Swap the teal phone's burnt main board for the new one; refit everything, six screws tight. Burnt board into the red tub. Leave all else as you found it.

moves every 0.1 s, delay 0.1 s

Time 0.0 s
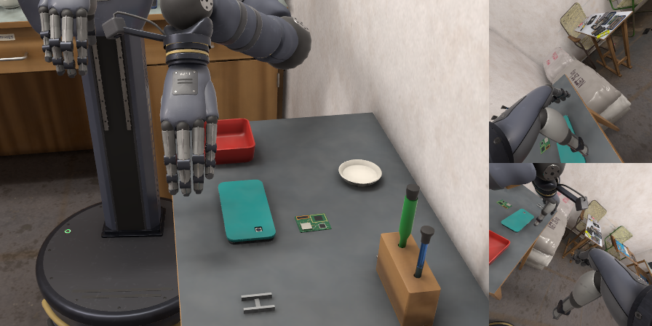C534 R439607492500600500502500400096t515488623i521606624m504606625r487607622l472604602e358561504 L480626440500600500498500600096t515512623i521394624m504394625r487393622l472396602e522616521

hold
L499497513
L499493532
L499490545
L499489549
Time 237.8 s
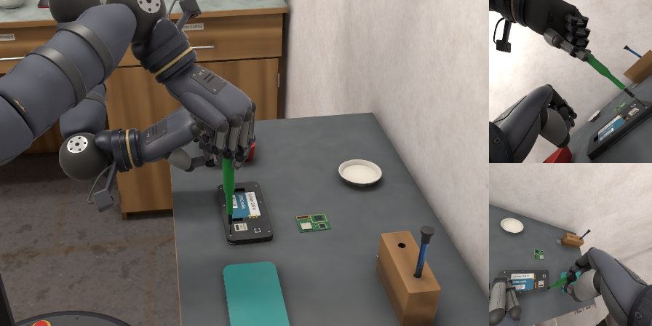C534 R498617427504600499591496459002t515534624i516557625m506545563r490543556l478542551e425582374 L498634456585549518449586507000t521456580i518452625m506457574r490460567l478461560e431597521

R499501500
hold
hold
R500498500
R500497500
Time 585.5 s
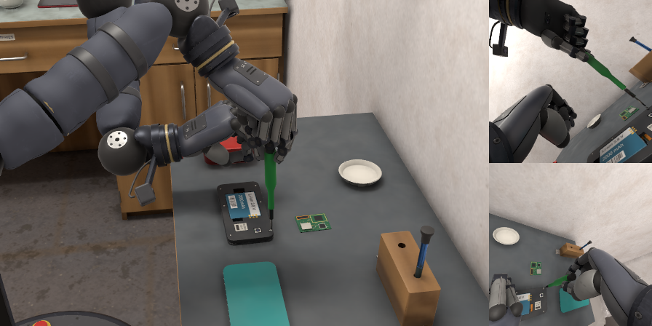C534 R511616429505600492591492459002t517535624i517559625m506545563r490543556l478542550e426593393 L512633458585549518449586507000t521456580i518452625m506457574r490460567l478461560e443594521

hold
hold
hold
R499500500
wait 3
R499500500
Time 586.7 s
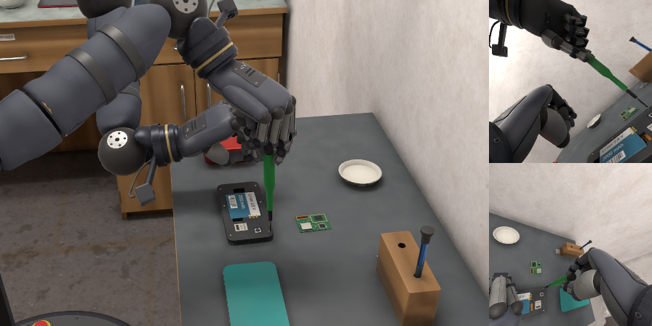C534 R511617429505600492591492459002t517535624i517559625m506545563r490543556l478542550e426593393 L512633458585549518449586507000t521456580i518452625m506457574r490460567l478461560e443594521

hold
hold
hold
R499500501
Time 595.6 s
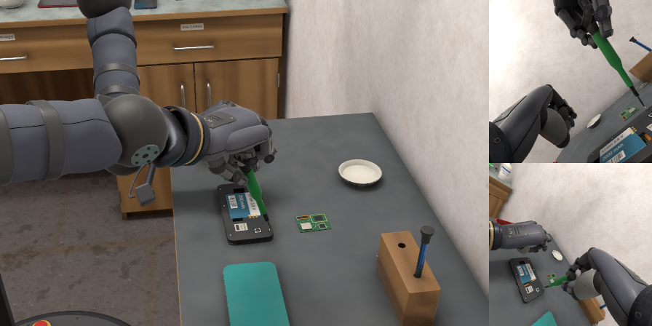C534 R504618421532592524564460566002t517535624i517559625m506545563r490543556l478542550e411562350 L512633458585549518449586507000t521456580i518452625m506457574r490460567l478461560e443594521

hold
hold
R499501500
hold
R500501500
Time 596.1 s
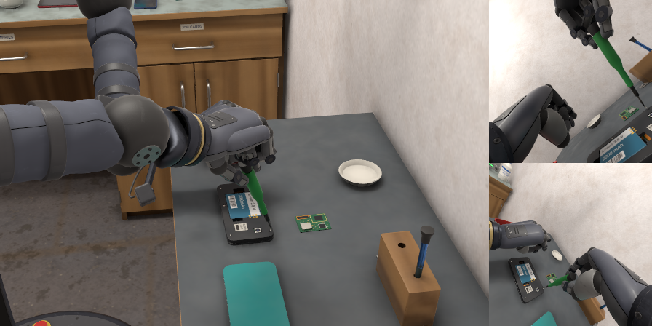C534 R504618421532592524564460566002t517535624i517559625m506545563r490543556l478542550e411562350 L512633458585549518449586507000t521456580i518452625m506457574r490460567l478461560e443594521

hold
hold
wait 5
R499499501
hold
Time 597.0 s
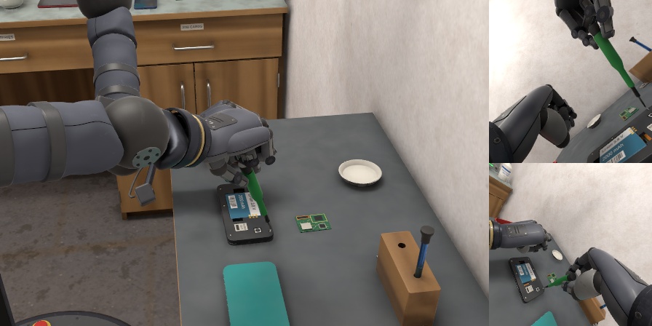C534 R504618421532592524564460566002t517535624i517559625m506545563r490543556l478542550e411563350 L512633458585549518449586507000t521456580i518452625m506457574r490460567l478461560e443594521

hold
R500500500
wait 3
R500501500
hold
hold
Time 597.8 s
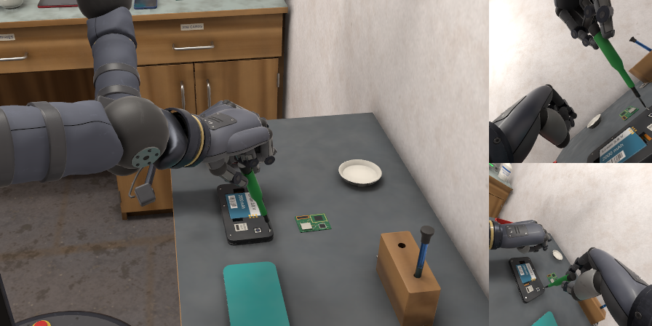C534 R504618421532592524564460566002t517535624i517559625m506545563r490543556l478542550e411563350 L512633458585549518449586507000t521456580i518452625m506457574r490460567l478461560e443594521

R499501500
hold
hold
R500500500
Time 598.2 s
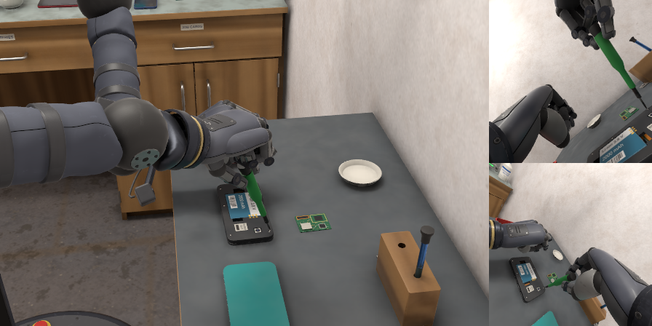C534 R504619421532592524564460566002t517535624i517559625m506545563r490543556l478542550e411563350 L512633458585549518449586507000t521456580i518452625m506457574r490460567l478461560e443594521

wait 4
R499500500t502521492
hold
hold
R500500500
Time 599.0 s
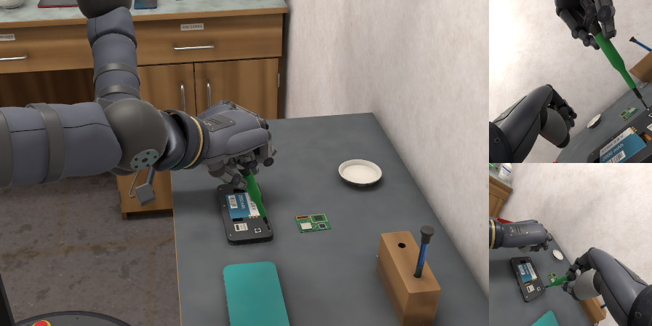C534 R504619421532592524564460566002t517535624i517559625m506545563r490543556l478542550e411563350 L512633458585549518449586507000t521456580i518452625m506457574r490460567l478461560e443594521

hold
hold
R502500501
R504500502
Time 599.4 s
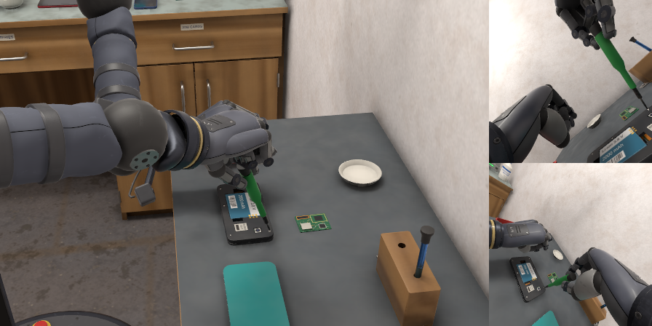C534 R504619421532592524564460566002t517535624i517559625m506545563r490543556l478542550e411563350 L512633458585549518449586507000t521456580i518452625m506457574r490460567l478461560e443594521

R506500503
R507499504
R505499503
hold
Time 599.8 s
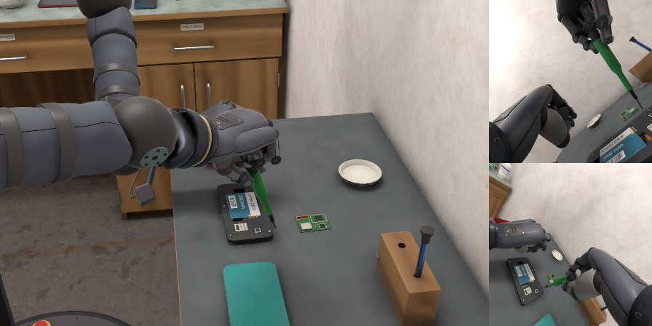C534 R506619422532592524564460566002t517535624i517559625m506545563r490543556l478542550e413565352 L512633458585549518449586507000t521456580i518452625m506457574r490460567l478461560e443594521

hold
hold
R500496504500507503500e490517512 L494500499
R502492506501515507500e481534525 L489499499
R503490505501520509500 L486499498
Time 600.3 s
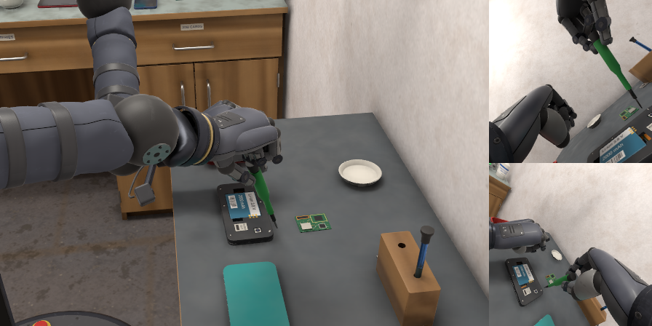C534 R507618423531593522569462562002t517535624i517559625m506545563r490543556l478542550e409571357 L511633457585549518449586507000t521456580i518452625m506457574r490460567l478461560e442594522

R498491504500524510500 L483499499
R491494503499529512500 L480499497
R487496503498533512500 L479498497
R485496503498534512500 L479498497
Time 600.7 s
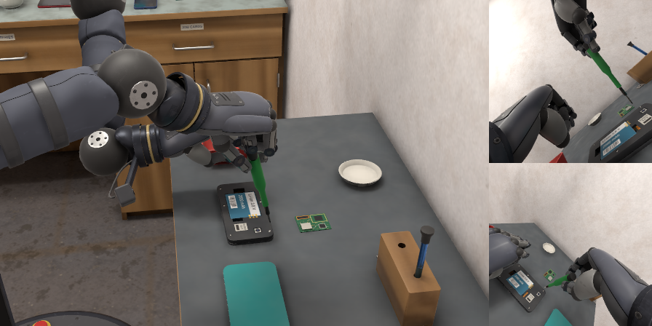C534 R504615424522597513592475530002t517535624i517559625m506545563r490543556l478542550e401588375 L503632456585549518449586507000t521456580i518452625m506457574r490460567l478461560e438596522

R484497504497534511500 L485499498
R485498505496534510500 L494500499
R490501507495534510500e511518556 L499500500
R498505509494533509500e527510539
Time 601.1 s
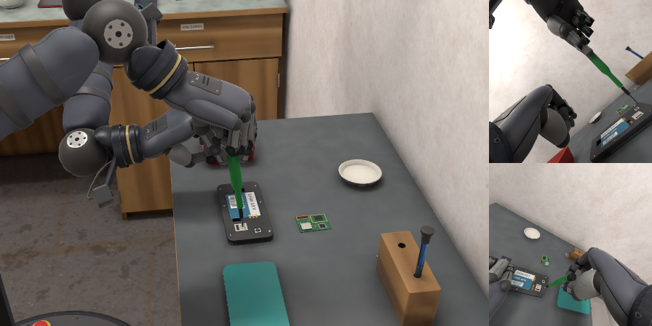C534 R498614425512599503599489488002t517535624i517559625m506545563r490543556l478542550e400596394 L498632456585549518449586507000t521456580i518452625m506457574r490460567l478461560e436596522

R502505508495523506500e528504519
hold
R501500500499502501500
hold
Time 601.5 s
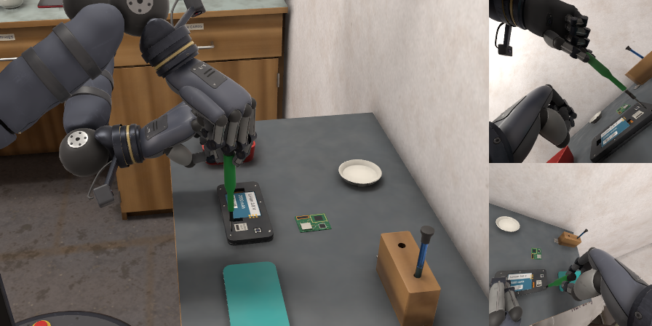C534 R498616427502600495590496456002t517535624i517559625m506545563r490543556l478542550e408599404 L498632456585549518449586507000t521456580i518452625m506457574r490460567l478461560e436597522

hold
hold
hold
R500500502
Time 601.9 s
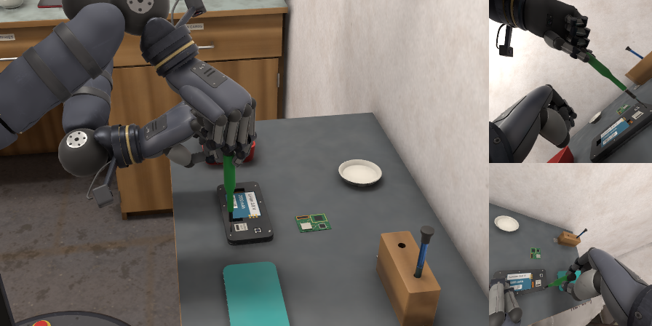C534 R497615427502600494589496455002t517535624i517559625m506545563r490543556l478542550e409599405 L498632456585549518449586507000t521456580i518452625m506457574r490460567l478461560e436597522

hold
hold
hold
hold
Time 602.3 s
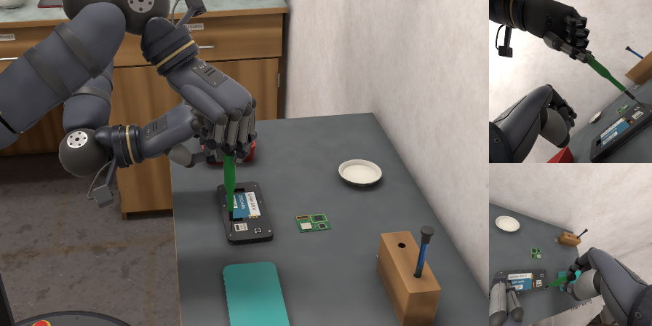C534 R497615428502600494589496456002t517535624i517559625m506545563r490543556l478542550e409599405 L498632456585549518449586507000t521456580i518452625m506457574r490460567l478461560e436597522

R500500499
R500501498
R500502499
hold
hold
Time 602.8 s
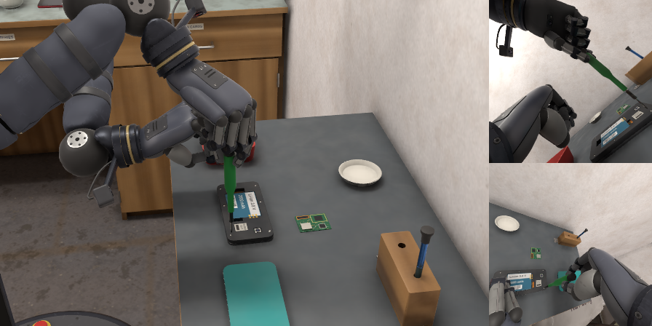C534 R498616427502600494589496456002t517535624i517559625m506545563r490543556l478542550e408599405 L498632456585549518449586507000t521456580i518452625m506457574r490460567l478461560e436597522

R500500500
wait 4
R499500499
hold
hold
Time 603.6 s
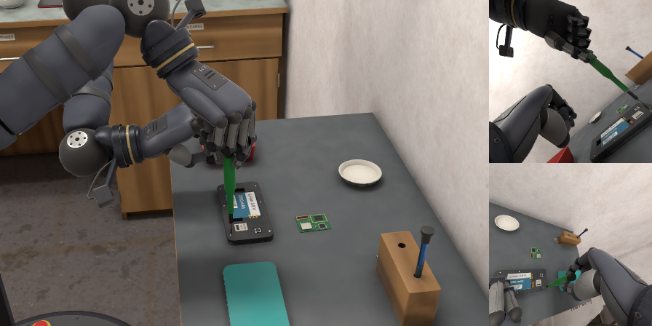C534 R497616427502600494589496456002t517535624i517559625m506545563r490543556l478542550e408599404 L498632456585549518449586507000t521456580i518452625m506457574r490460567l478461560e436597522

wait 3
R499501500
R499502500
R500502500
hold
R500501500
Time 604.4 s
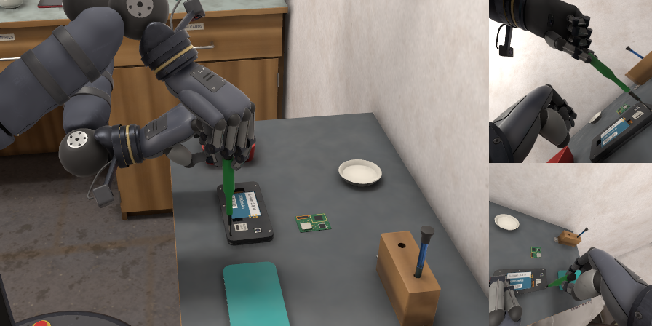C534 R497617427502600494590496456002t517535624i517559625m506545563r490543556l478542550e408599404 L498632456585549518449586507000t521456580i518452625m506457574r490460567l478461560e436597522

hold
hold
R500499500
R500497500
hold
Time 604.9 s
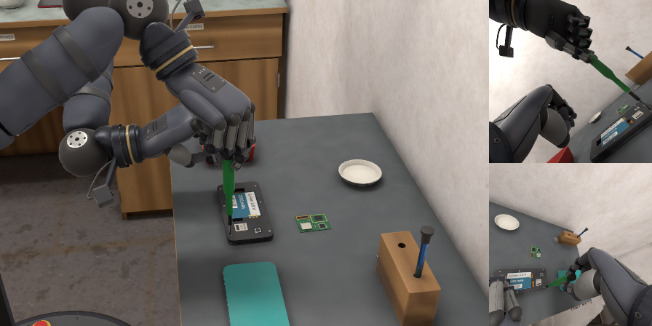C534 R497617427502600494589496456002t517535624i517559625m506545563r490543556l478542550e408599404 L498632456585549518449586507000t521456580i518452625m506457574r490460567l478461560e436597522

R501500501
hold
R500502500
hold
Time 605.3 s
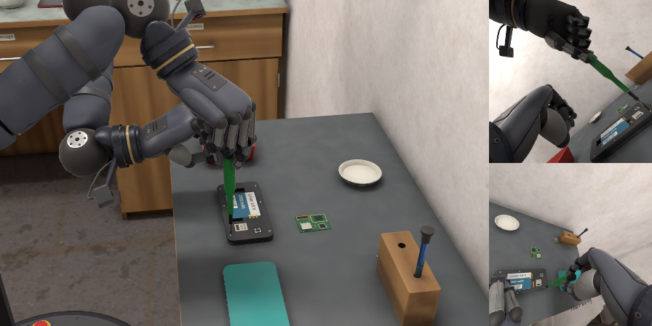C534 R497616427502600494590496456002t517535624i517559625m506545563r490543556l478542550e408599404 L498632456585549518449586507000t521456580i518452625m506457574r490460567l478461560e436597522

hold
R500501500
hold
hold
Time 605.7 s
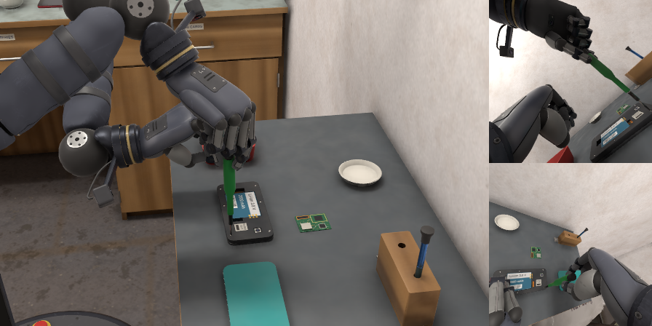C534 R497617427502600494589496456002t517535624i517559625m506545563r490543556l478542550e408599404 L498632456585549518449586507000t521456580i518452625m506457574r490460567l478461560e436597522

hold
R500499500
R500497500
hold
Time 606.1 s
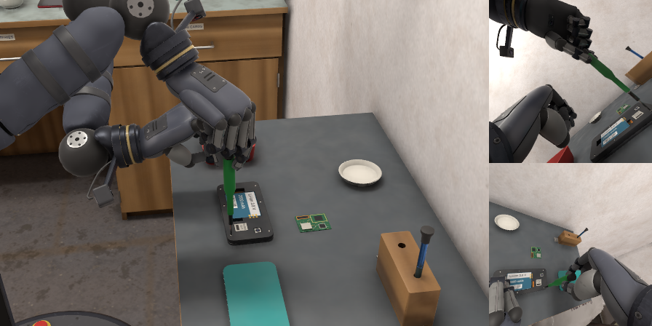C534 R497617427502600494590496456002t517535624i517559625m506545563r490543556l478542550e408599404 L498632456585549518449586507000t521456580i518452625m506457574r490460567l478461560e436597522

R499499500
R499501500
R499502500
R500502500
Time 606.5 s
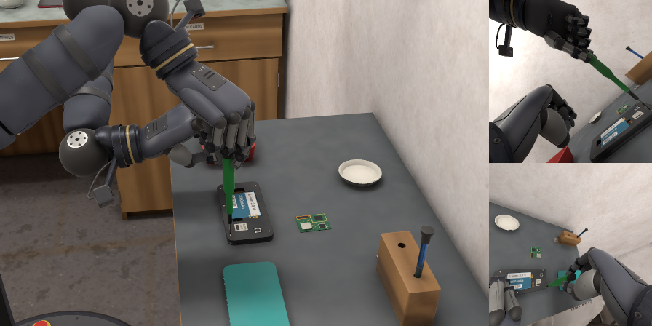C534 R497616427502600494589496456002t517535624i517559625m506545563r490543556l478542550e408599404 L498632456585549518449586507000t521456580i518452625m506457574r490460567l478461560e436597522

hold
R500501500
R500501500
hold
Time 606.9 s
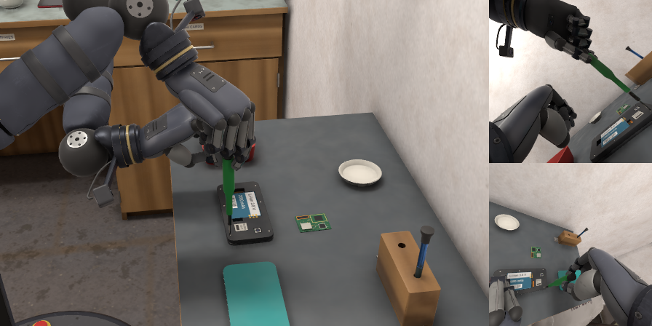C534 R497617427502600494590496456002t517535624i517559625m506545563r490543556l478542550e408599404 L498632456585549518449586507000t521456580i518452625m506457574r490460567l478461560e436597522

hold
R500498500
R500496500
R501497500
hold
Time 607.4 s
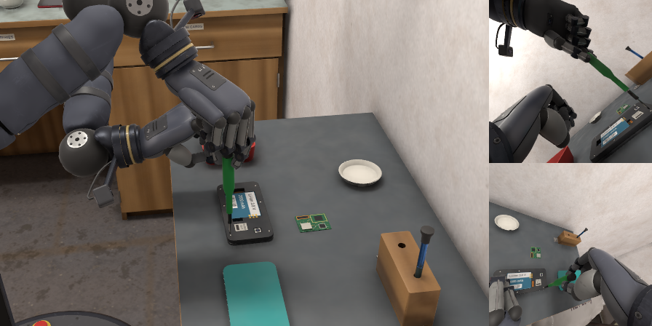C534 R497616427502600494590496456002t517535624i517559625m506545563r490543556l478542550e408599404 L498632456585549518449586507000t521456580i518452625m506457574r490460567l478461560e436597522

R501500501
R500501501
hold
hold
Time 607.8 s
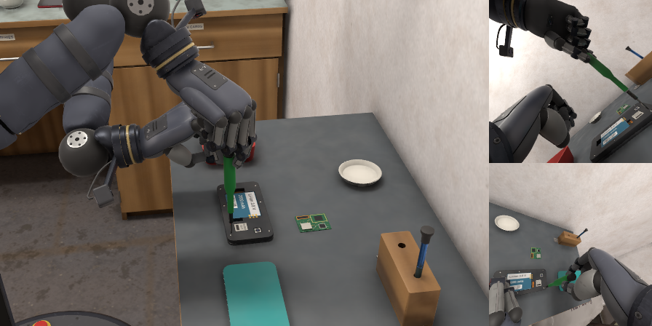C534 R497616427502600494590496456002t517535624i517559625m506545563r490543556l478542550e408599405 L498632456585549518449586507000t521456580i518452625m506457574r490460567l478461560e436597522

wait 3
R500501500
R500502500
R500502500
hold
R499501500
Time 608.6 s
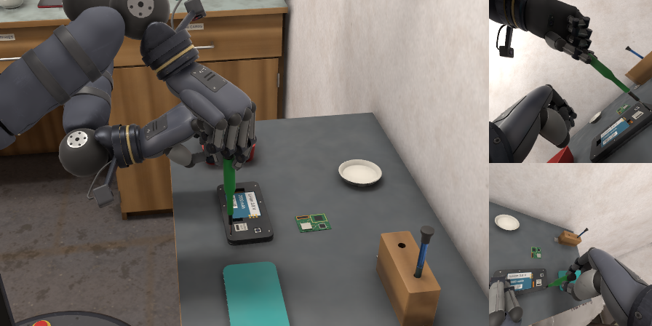C534 R497617427502600494589496456002t517535624i517559625m506545563r490543556l478542550e408599405 L498632456585549518449586507000t521456580i518452625m506457574r490460567l478461560e436597522

hold
R500501500
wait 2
R500499500
R500497500
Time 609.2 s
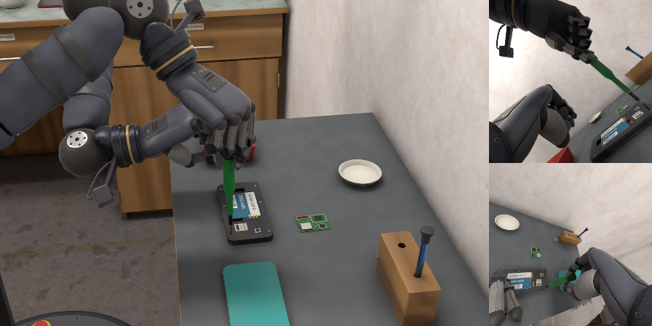C534 R497617427502600494589496456002t517535624i517559625m506545563r490543556l478542550e408599405 L498632456585549518449586507000t521456580i518452625m506457574r490460567l478461560e436597522

hold
R499500500
R499502500
hold
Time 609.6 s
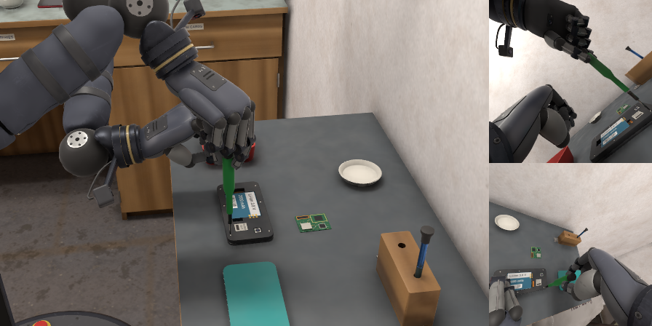C534 R497617427502600494589496456002t517535624i517559625m506545563r490543556l478542550e408599405 L498632456585549518449586507000t521456580i518452625m506457574r490460567l478461560e436597522

R500501500
R500501500
hold
R500501500
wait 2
R500499500
R500497500
R501496500
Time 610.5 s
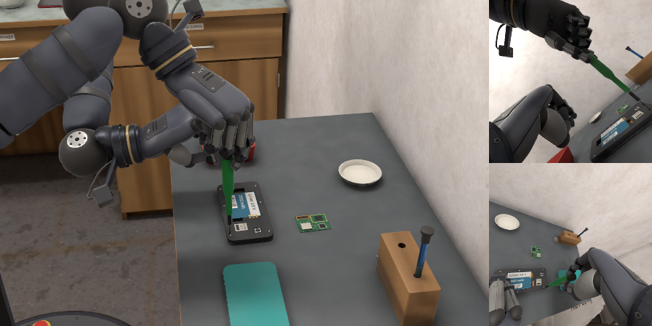C534 R497617427502600494590496456002t517535624i517559625m506545563r490543556l478542550e407599405 L498632456585549518449586507000t521456580i518452625m506457574r490460567l478461560e436597522

R501498500
hold
R500501500
hold
hold
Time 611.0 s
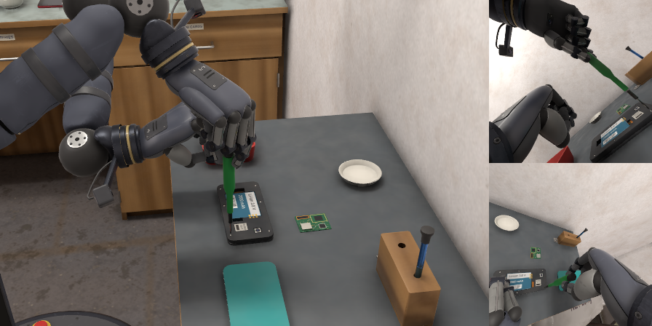C534 R497616427502600494590496456002t517535624i517559625m506545563r490543556l478542550e408599405 L498632456585549518449586507000t521456580i518452625m506457574r490460567l478461560e436597522

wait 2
R500501500
R500502500
R500502500
R500502500
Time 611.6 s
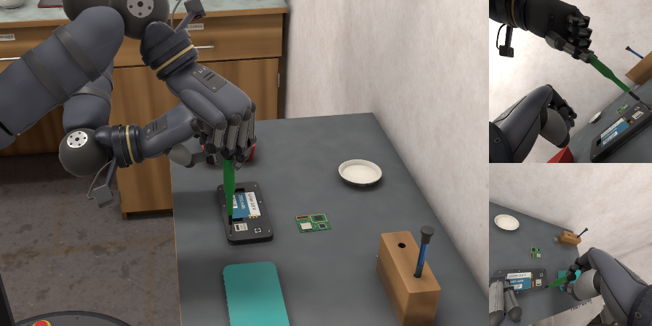C534 R497617427502600494589496456002t517535624i517559625m506545563r490543556l478542550e408599405 L498632456585549518449586507000t521456580i518452625m506457574r490460567l478461560e436597522

hold
hold
R500499500
R500497500
hold
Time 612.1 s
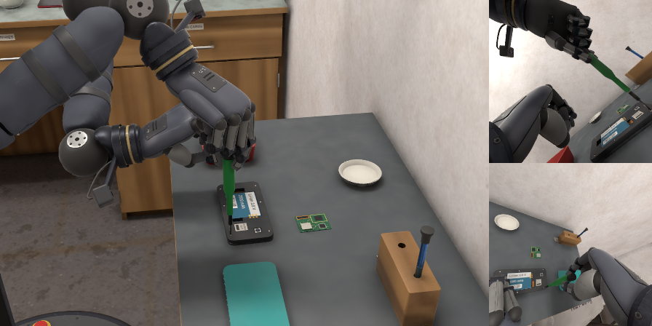C534 R497617427502600494589496456002t517535624i517559625m506545563r490543556l478542550e408599405 L498632456585549518449586507000t521456580i518452625m506457574r490460567l478461560e436597522

R500500501
R500502501
R500502500
R500502500
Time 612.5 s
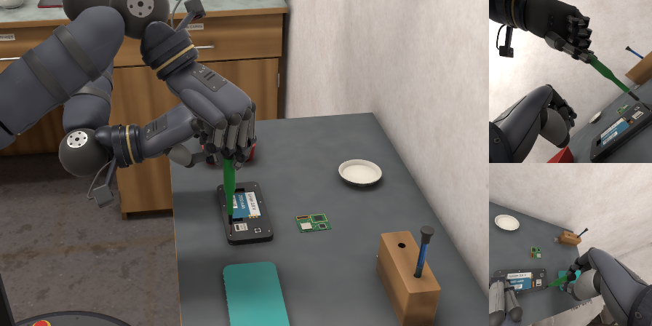C534 R497617427502600494590496456002t517535624i517559625m506545563r490543556l478542550e408599405 L498632456585549518449586507000t521456580i518452625m506457574r490460567l478461560e436597522

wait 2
R500499500
R500497500
R500498500
R500500500
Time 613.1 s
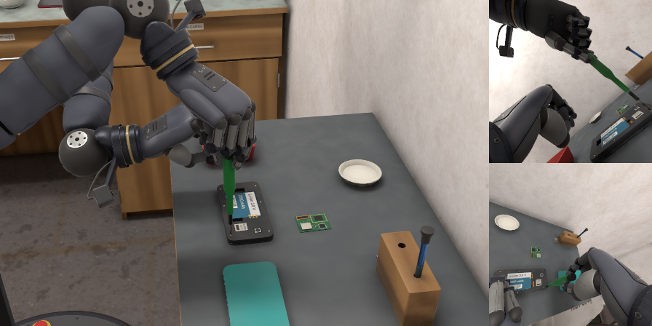C534 R497616427502600494590496456002t517535624i517559625m506545563r490543556l478542550e408599405 L498632456585549518449586507000t521456580i518452625m506457574r490460567l478461560e436597522

R500502500
R500502500
hold
R499501500
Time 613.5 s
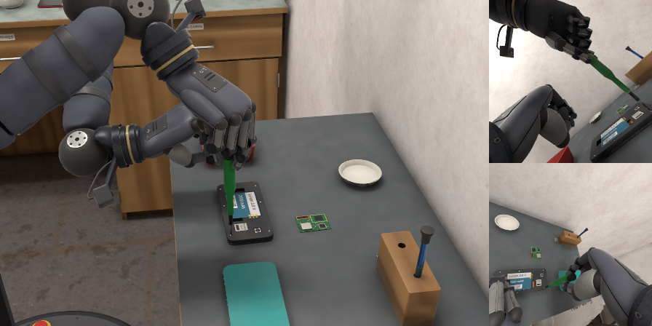C534 R497617427502600494589496456002t517535624i517559625m506545563r490543556l478542550e408599405 L498632456585549518449586507000t521456580i518452625m506457574r490460567l478461560e436597522

hold
R500501500
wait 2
R500499500
R500497500
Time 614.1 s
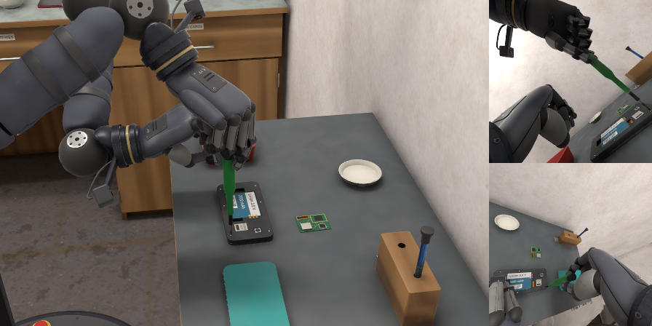C534 R497617427502600494589496456002t517535624i517559625m506545563r490543556l478542550e407599405 L498632456585549518449586507000t521456580i518452625m506457574r490460567l478461560e436597522

R500498500
R499500500
R499502500
hold
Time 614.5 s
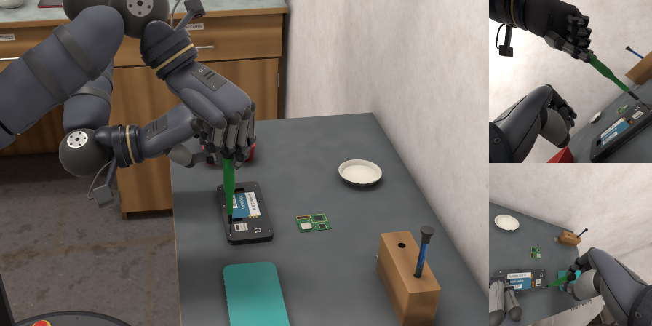C534 R497616427502600494589496456002t517535624i517559625m506545563r490543556l478542550e407599405 L498632456585549518449586507000t521456580i518452625m506457574r490460567l478461560e436597522

R500501500
R500501500
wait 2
R500499500
R500497500e503499497
R501497500
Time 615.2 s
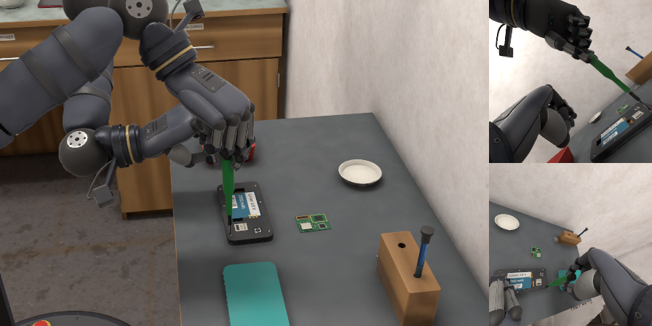C534 R497617427502600494589496456002t517535624i517559625m506545563r490543556l478542550e407599405 L498632456585549518449586507000t521456580i518452625m506457574r490460567l478461560e436597522

R501498500
R500500501
R500501501
hold
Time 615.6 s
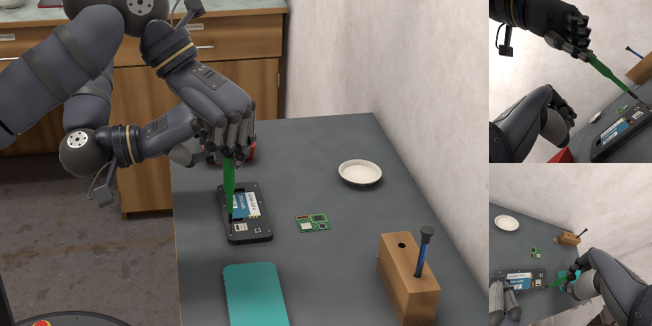C534 R497616427502600494590496456002t517535624i517559625m506545563r490543556l478542550e408599404 L498632456585549518449586507000t521456580i518452625m506457574r490460567l478461560e436596522

hold
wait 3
R500501500
R500502500
R500502500
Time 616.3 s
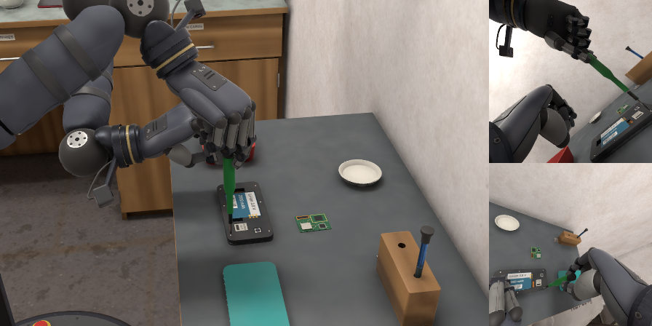C534 R497616427502600494590496456002t517535624i517559625m506545563r490543556l478542550e408599404 L498632456585549518449586507000t521456580i518452625m506457574r490460567l478461560e436596522

hold
R499501500
hold
R500501500
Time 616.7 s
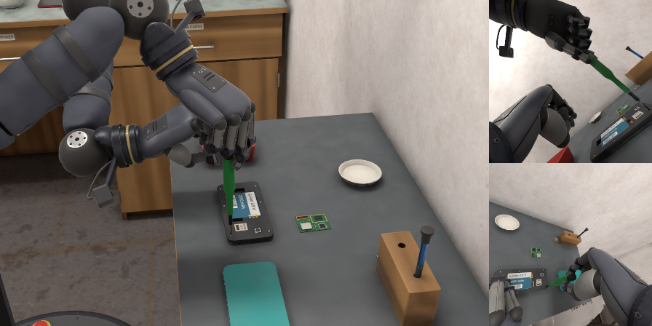C534 R497617427502600494589496456002t517535624i517559625m506545563r490543556l478542550e408599404 L498632456585549518449586507000t521456580i518452625m506457574r490460567l478461560e436596522

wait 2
R500499500
R500497500
R500498500
R500500500
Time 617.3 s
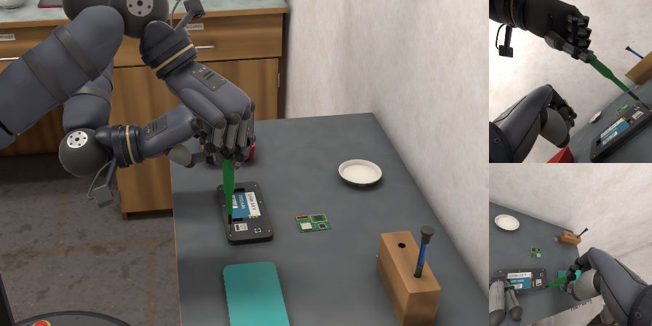C534 R497616427502600494590496456002t517535624i517559625m506545563r490543556l478542550e408599404 L498632456585549518449586507000t521456580i518452625m506457574r490460567l478461560e436596522

R499502500
hold
R500501500
hold
R500501500
